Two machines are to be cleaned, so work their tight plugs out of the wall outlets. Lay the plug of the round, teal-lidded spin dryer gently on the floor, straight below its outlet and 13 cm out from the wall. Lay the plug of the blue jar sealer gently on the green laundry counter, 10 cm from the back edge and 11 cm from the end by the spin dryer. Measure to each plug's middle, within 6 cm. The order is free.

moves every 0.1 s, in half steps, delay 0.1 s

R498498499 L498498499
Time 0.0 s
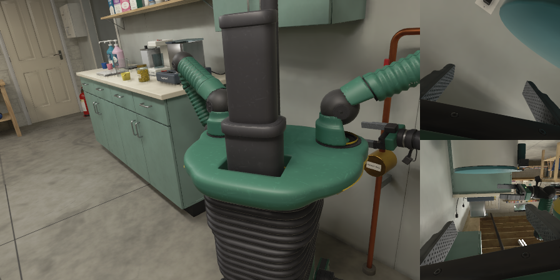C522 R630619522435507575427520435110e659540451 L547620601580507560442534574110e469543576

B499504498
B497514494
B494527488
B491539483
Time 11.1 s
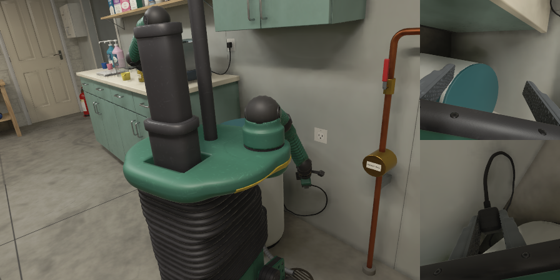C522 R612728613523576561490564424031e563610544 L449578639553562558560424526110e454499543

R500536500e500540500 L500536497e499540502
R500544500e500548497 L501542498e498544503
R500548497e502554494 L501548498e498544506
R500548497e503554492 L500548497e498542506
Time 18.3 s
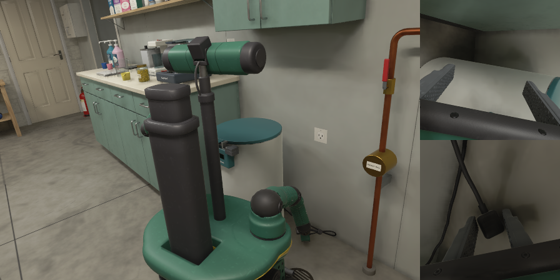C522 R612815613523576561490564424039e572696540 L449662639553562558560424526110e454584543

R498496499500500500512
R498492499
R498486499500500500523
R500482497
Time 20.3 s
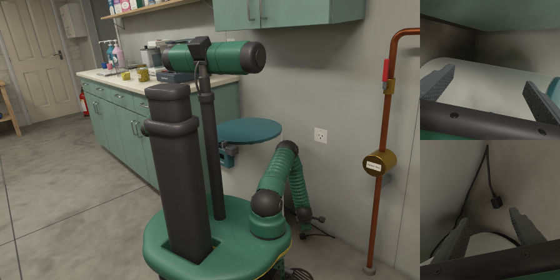C522 R603770581523576561490564424063e570642546 L449662639553562558560424526110e454584543

R500496497
hold
hold
hold
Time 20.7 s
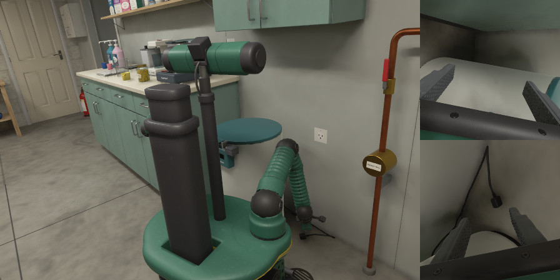C522 R603769579523576561490564424063e570641545 L449662639553562558560424526110e454584543

hold
R500496500
hold
hold
R501496498
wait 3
R500494500 L501492498
R500488500e500492500 L500486497e500490500
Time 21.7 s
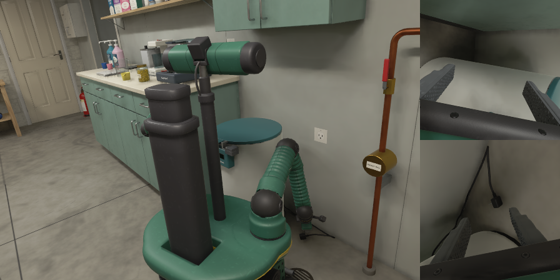C522 R603768579523576561490564423063e570640545 L449662639553562558560424526110e454584543

R500482500e502486501 L500480497e499480502
R500474500e502480501 L498474499e498474503
R498468499e500474500 L500470500e499470502
R498462499e500466500 L501462498e500464500
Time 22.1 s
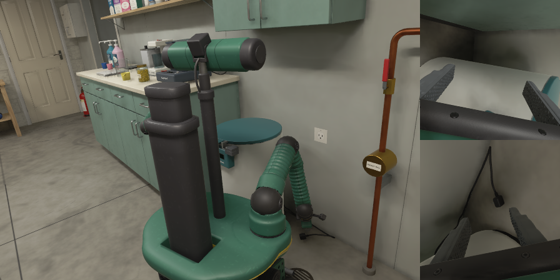C522 R603765580523576561490564424063e570637545 L449659639553562558560424526110e454581543

R500456500e500460500 L501454498e500458500
R501450498e501454498 L500448497e501456498
R501444498e500448497 L500444497e502456497
R500444500e500450497 L500444497e502456497
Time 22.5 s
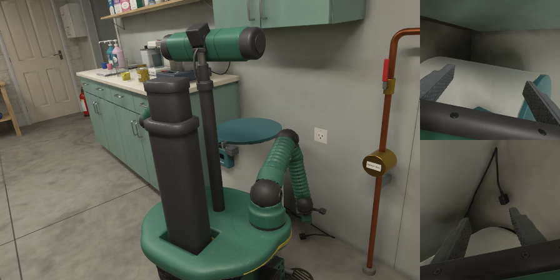C522 R603756579523576561490564424063e570628545 L449650639553562558560424526110e454573543

R500448500e500454500 L501448498e501456498
R500454500e500458500 L500454500e499456502
R500456500e502460501 L500456500e499458502
R500456500e502460501 L500454497e500458500
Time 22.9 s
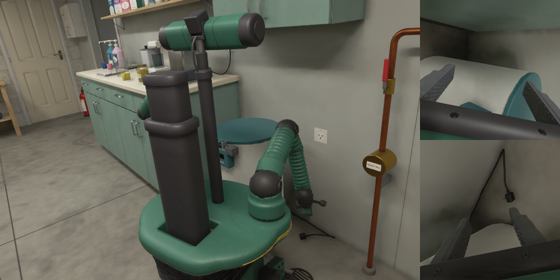C522 R603746580523576561490564424063e570618545 L449640639553562558560424526110e454563542

R500454497e500460500 L500452497e500458500
R500456497e502462501 L500454497e500458500
R500456500e502460501 L501456498e500458500
R500456500e502460501 L501456498e499458502
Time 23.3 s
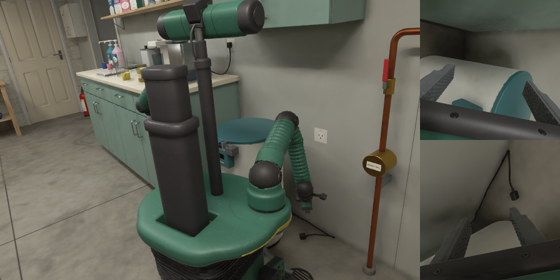C522 R603737579523576561490564424063e570609545 L449631639553562558560424526110e454554542

R500454500e500458500 L501452498e500458500
R501454498e500460500 L500454497e502458501
R501456498e502460501 L500456497e500458503
R498454499e501458498 L500454497e500456500
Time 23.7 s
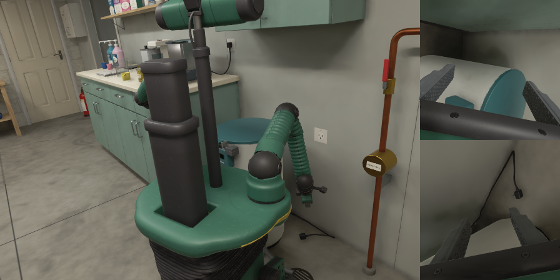C522 R603728580523576561490564424063e570600545 L449622639553562558560424526110e455546542

R498454499e500458500 L501452498e500456500
R501454498e500460500 L501454498e499456502
R501454498e500458500 L498452499e499456502
R500454500e500458500 L500452497e500456500
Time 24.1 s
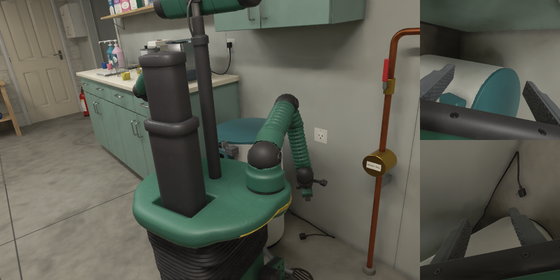C522 R603719579523576561490564424063e570591545 L449613639553562558560424526110e455536542

R500454500e502460501 L500454497e500456500
R498454499e500458500 L501454498e500456500
R500454497e501458498 L501454498e499458502
R500456500e502460501 L500456497e499458502
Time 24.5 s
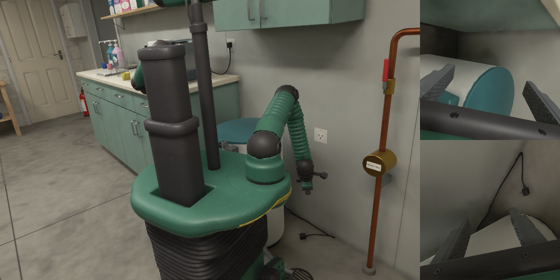C522 R603710580523576561490564424063e570582545 L449603639553562558560424526110e455527542

R500454500e500458500 L500454497e500458500
R500456500e500460500 L500454497e500458500
R501454498e500460500 L500454497e500458500
R500454497e500458500 L500454497e500458500
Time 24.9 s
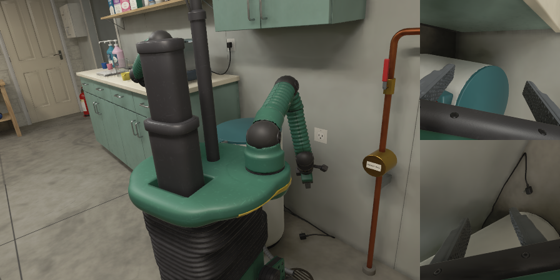C522 R603701580523576561490564424063e570573545 L449594639553562558560424526110e454518542

R500456497e502460501 L501456498e499458502
R501454498e503458500 L501454498e500458500
R500454500e501458498 L500454497e500458500
R498456499e500460500 L500454497e500458500
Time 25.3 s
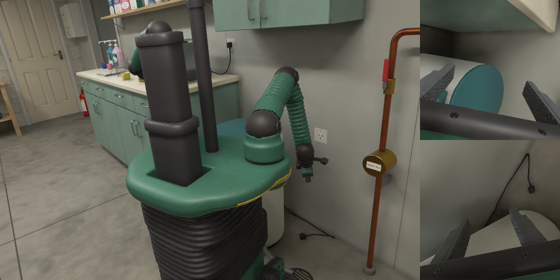C522 R603692579523576561490564424063e570564545 L449586639553562558560424526110e454509542

R500458497e502462501 L500454497e499458502
R501456498e502462501 L500456497e500458503
R501454498e500460500 L500456497e500458503
R500454500e500458500 L500454497e500458500
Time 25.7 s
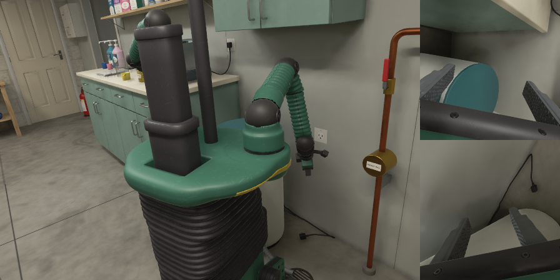C522 R603683579523576561490564424063e570555545 L449577639553562558560424526110e454500542

R498454499e500460500 L501454498e500458500
R501456498e502462501 L501456498e500458500
R501462498e502466501 L500460497e498458503
R500468497e502472504 L500466497e496458505
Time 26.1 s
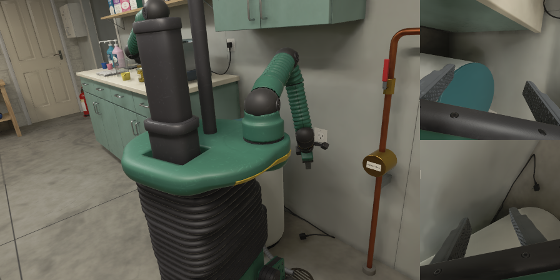C522 R603674580523576561490564424063e570546545 L449568639553562558560424526110e454491542

R498474499e500478503 L500472497e498468506
R500480500e502484501 L500480497e500480503
R500486500e500492500 L500488497e500490500
R500492497
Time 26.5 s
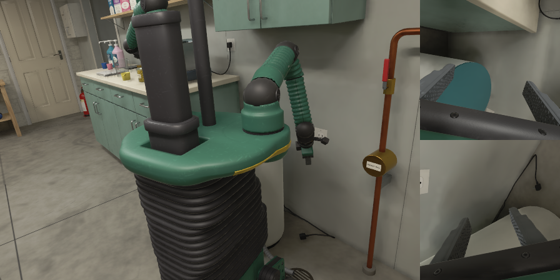C522 R603669580523576561490564424063e570541545 L449563639553562558560424526110e454485543

hold
hold
hold
B500501499
B498505495
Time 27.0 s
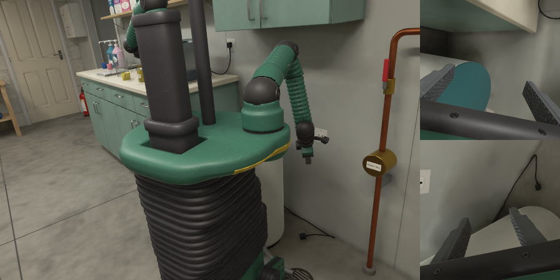C522 R603668579523576561490564423063e570540545 L449562639553562558560424526110e454484543

B495511489
B492517482
B489524475
B487530468
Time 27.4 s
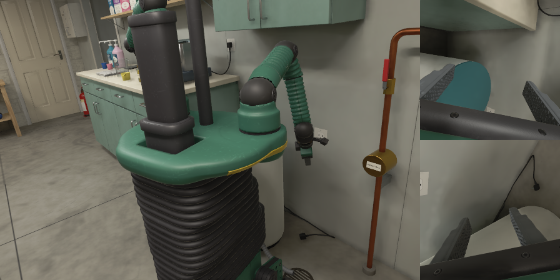C522 R601669577525576560488564424063e567540544 L450562641555562556561424524110e451484545

B485535462
B482541456
B480546451
B479550446
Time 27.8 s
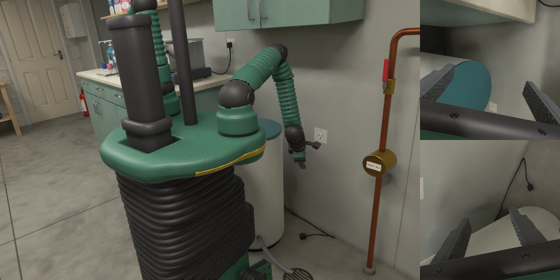C522 R593669568531576557479564426063e556540539 L450562649561562550563424517110e441484554

B478554442
B476559438
R499496502 B475562435
B474564433
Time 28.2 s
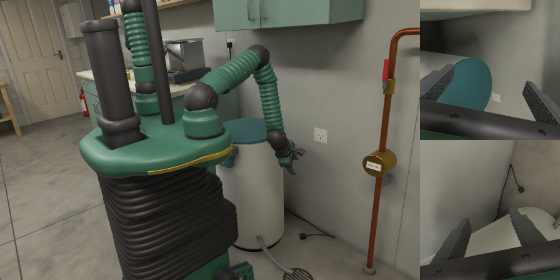C522 R580669556541576550467564431063e538540534 L453562660569562538565424506110e427484569

B474565431
B474566430
B473566430
B473566430
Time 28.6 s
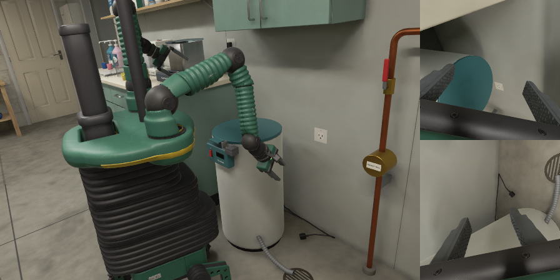C522 R561668545551576541453564439063e515540532 L458562674575562523565424492110e414484589

B474566431
B475564433
B475562435
B476559438
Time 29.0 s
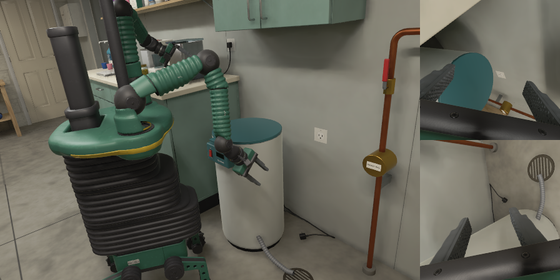C522 R540668538558576529441564450063e493540535 L466562686578562507562424479110e406484612

B477555441
B479550446
B481546451
B483542456
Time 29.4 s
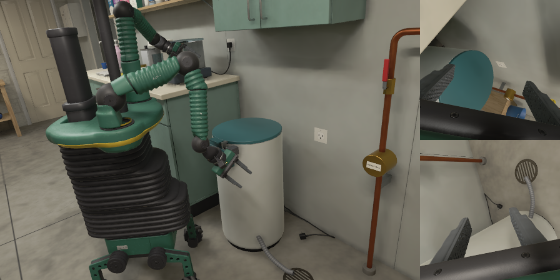C522 R521668537562576518433564461063e474540541 L476562695578562492557424468110e403484633

B484536461
B486530467
B489524474
B492518481
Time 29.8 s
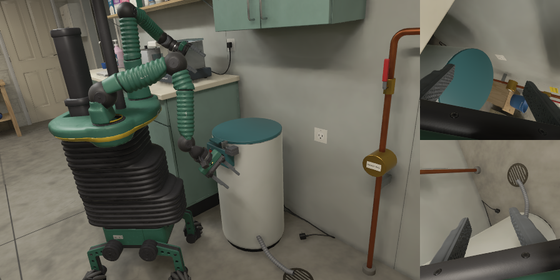C522 R509668537564576510429564470063e463540547 L483562700577562483553424462110e402484647

B495512487
hold
hold
hold
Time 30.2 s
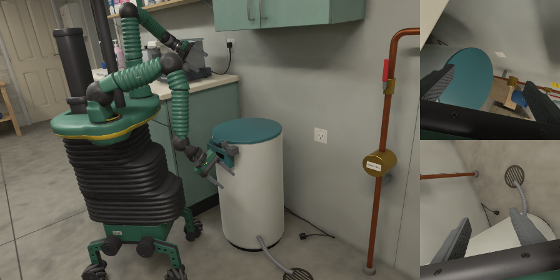C522 R504668537564576508428564473063e459540550 L485562701576562480551424459110e403484651

hold
hold
hold
hold
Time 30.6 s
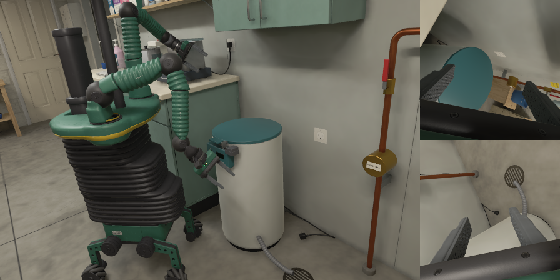C522 R504668537564576508428564473063e459540550 L485562700576562480551424459110e403484652

L498496499
hold
hold
L503492510504500501495
L510488523512500501491
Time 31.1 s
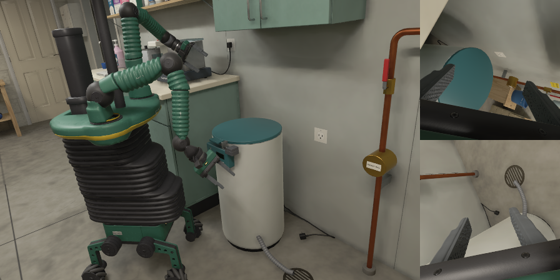C522 R505668537564576508428564473063e459540550 L485562701576562480551424459110e403484652

L521480542520500503500
L530472559528500506495
L539466576537500508500
L545460588542500508495
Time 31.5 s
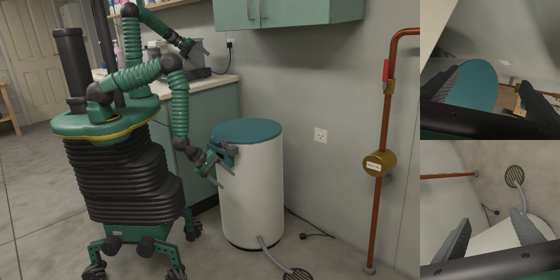C522 R505668537564576508428564473063e459540550 L490559709574566488553432450096e405484654

L548456595545500507500
L548456598545500507495
L549456596545498507500
L549454596547498508496
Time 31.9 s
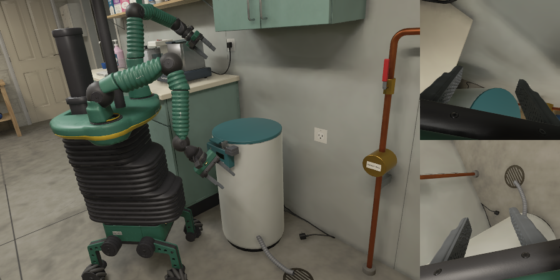C522 R505668537564576508428564473063e459540550 L500551729569572508556454431086e410485659

L549452596547498508500
L548452595545500507500
L541458585541500506500
L534464570536498505500
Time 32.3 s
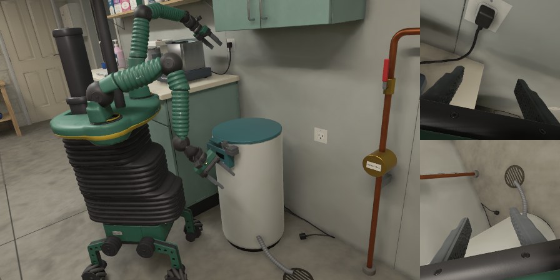C522 R505668537564576508428564473063e459540550 L510542749565570531558481421082e418488667

L524470551526498502500
L514478534517500501500
L505486516510500500500
hold
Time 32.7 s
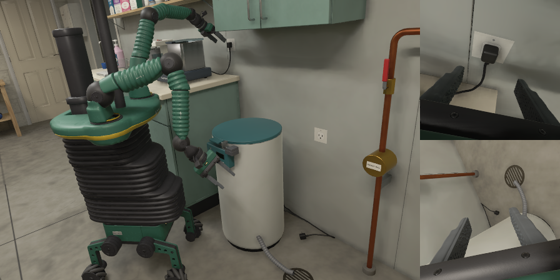C522 R505668537564576508428564473063e459540550 L516537761562565543558498419082e424491671

hold
hold
hold
hold
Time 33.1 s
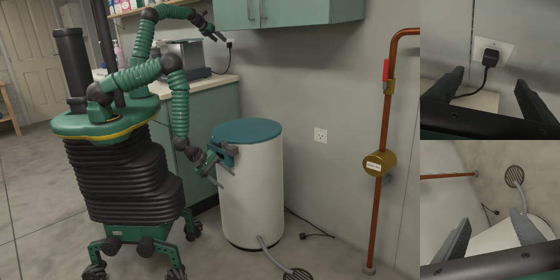C522 R505668537564576508428564473063e459540550 L517537762562564545559500419082e424491671

hold
L495494496
L494492498
hold
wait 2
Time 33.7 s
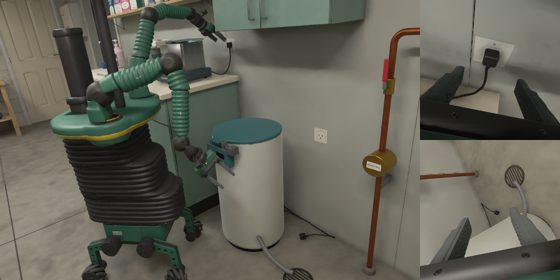C522 R505668537564576508428564473063e459540550 L516536762562564545559500419082e424491670

L505502504500500500486
L515506509500500500472
L530514521
L539520531500500500490
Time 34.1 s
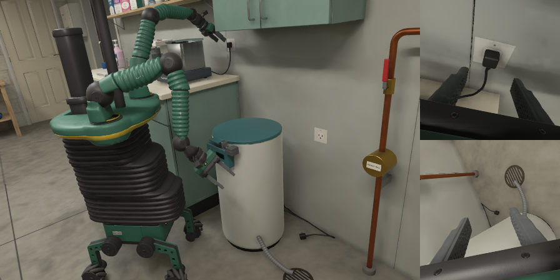C522 R504668537564576508428564473063e459540550 L518537763562564545559500419062e426492672

L543524536
L543522533
L533520526501498498500
L524516518
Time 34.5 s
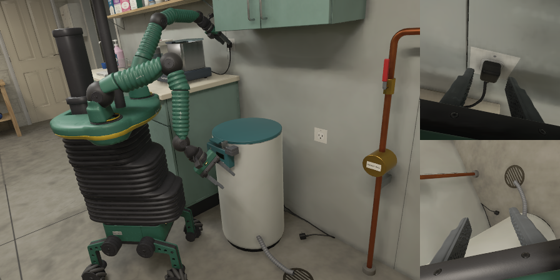C522 R505668537564576508428564473063e459540550 L527543770562565544559500419052e434500680

L514508511
L508504503501500498460
L503498500501500498460
L498498499500500500460
